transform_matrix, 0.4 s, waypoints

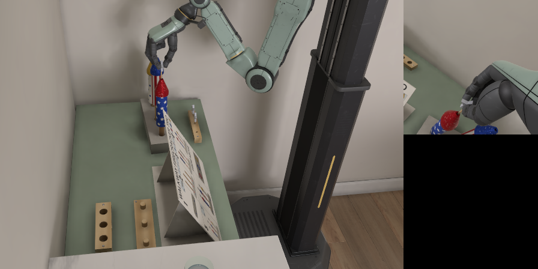R 484 -128 367, 5 7 -100, 100 5 5, 4, tips 20 44 148, 30 67 150, 8 67 149, -13 51 67. Base. Camera 645 1286 1195, -17 -76 -63, -98 18 5
matrix: -0.056 0.997 0.047 0.484 0.996 0.053 0.065 -0.128 0.063 0.050 -0.997 0.367; gripper: 0.004; thumb: 0.020 0.044 0.148; index: 0.030 0.067 0.150; middle: 0.008 0.067 0.149; ring: -0.013 0.051 0.067
base: 0.000 0.000 0.000

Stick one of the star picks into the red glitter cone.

matrix: -0.056 0.997 0.049 0.485 0.997 0.053 0.064 -0.128 0.061 0.052 -0.997 0.360; gripper: 0.001; thumb: 0.021 0.053 0.146; index: 0.030 0.063 0.148; middle: 0.007 0.062 0.148
